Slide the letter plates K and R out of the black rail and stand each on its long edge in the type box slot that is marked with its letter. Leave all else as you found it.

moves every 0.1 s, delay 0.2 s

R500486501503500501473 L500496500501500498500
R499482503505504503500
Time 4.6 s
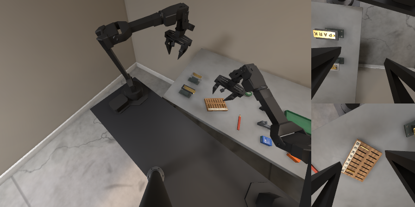C560 R593633340500600499427501568066 L525601391499600500427499568066

R497475506508511507500
R494475512511520512500
R493476517514527516500
R490477521516534521500
R488480525516539526500
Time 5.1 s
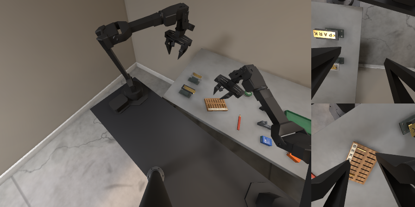C560 R591634342493600503439493579039 L525601391499600500427499568066

R486484526514542530500
R485487526512542534500
R483489524509541536500
R482489522506540538500
R481497519502537538500
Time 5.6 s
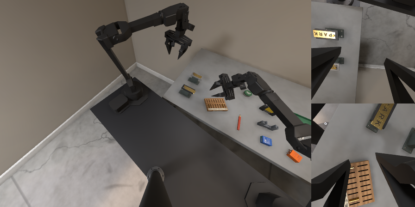C560 R585640351466591525496472596039 L525601391499600500427499568066

R482509516498533535500
R485511513497527530500
R489510510497521525500
R491509508498514518500
R491505508499508512500
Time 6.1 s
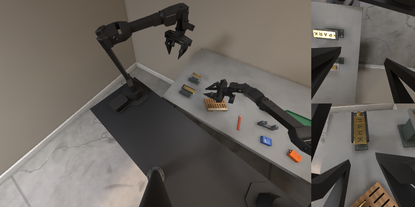C560 R578647356444572541545486588039 L525601391499600500427499568066

R492500507
hold
hold
hold
R496490506
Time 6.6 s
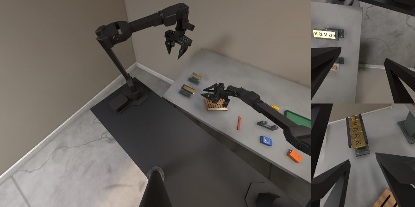C560 R576651357440568543552493585039 L525601391499600500427499568066

R490495510502501502500
R484500513501501503500
R479504514501501503500
R478504513501500503500
R481502511501500503500
R485498509
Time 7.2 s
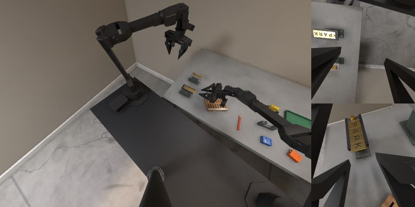C560 R572654360439567542553495585039 L525601391499600500427499568066

R490495506
hold
hold
hold
R495491506
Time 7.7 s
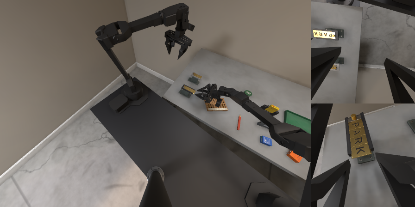C560 R569657361438567541553496585039 L525601391499600500427499568066

R493493506502500500500
R492494506
R492494506
R493493506
hold
hold
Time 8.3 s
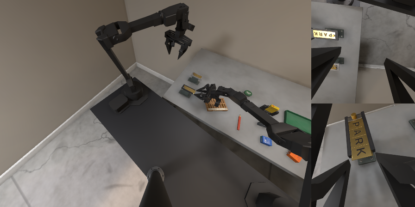C560 R567658362438567541553496585039 L525601391499600500427499568066

hold
hold
R497489504503500501461
hold
hold
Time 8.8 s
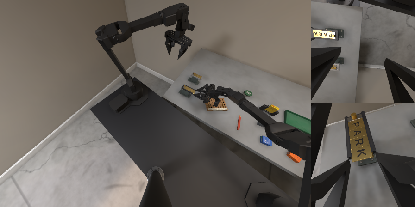C560 R567658362439567541553496585032 L525601391499600500427499568066

hold
R497489504502500501500
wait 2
R500477504504500502500
R502466505506501502500
R505463504
R507462503
R509462502
R509462502507501502500
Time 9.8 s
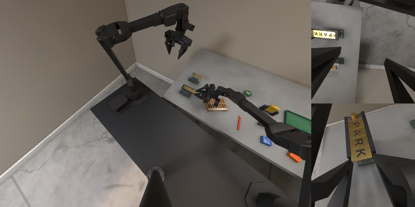C560 R567658362438567541553496585031 L525601391499600500427499568066

R510462501
R511461500508500501500
R511461499511495498500
R511461499516489494500
R512461498524480488500
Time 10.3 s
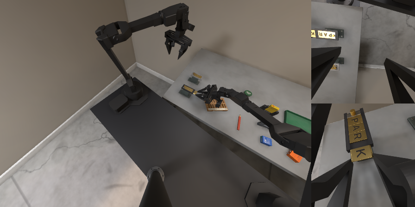C560 R570658360438567541552495585031 L525601391499600500427499568066

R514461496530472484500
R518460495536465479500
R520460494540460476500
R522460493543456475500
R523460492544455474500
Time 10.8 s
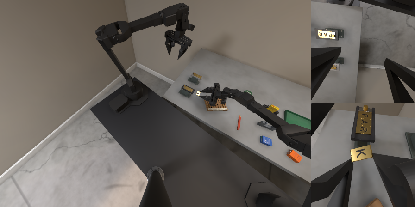C560 R575656357438568540516461591031 L525601391499600500427499568066

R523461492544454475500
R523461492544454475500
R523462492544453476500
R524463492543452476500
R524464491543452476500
